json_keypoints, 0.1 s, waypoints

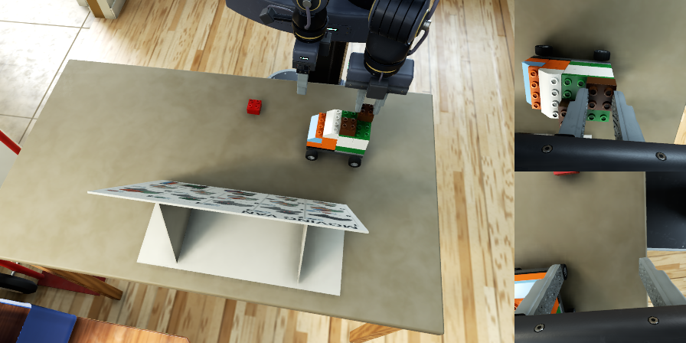R 313 41 112, 0 -1 -100, -99 -12 0, 80. L 386 192 143, 0 0 -100, -12 99 0, 25. Base. Camera 899 168 773, -42 -20 -88, -33 94 -5
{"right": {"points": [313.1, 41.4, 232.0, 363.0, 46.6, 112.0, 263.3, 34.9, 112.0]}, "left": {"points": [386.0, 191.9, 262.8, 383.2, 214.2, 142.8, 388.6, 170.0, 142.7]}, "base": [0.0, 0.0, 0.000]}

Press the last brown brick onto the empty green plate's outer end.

{"right": {"points": [312.9, 40.6, 232.1, 363.0, 46.6, 112.2, 263.2, 35.1, 112.0]}, "left": {"points": [385.8, 192.2, 262.8, 384.4, 209.1, 142.8, 387.9, 175.8, 142.7]}, "base": [0.1, -0.1, 0.000]}
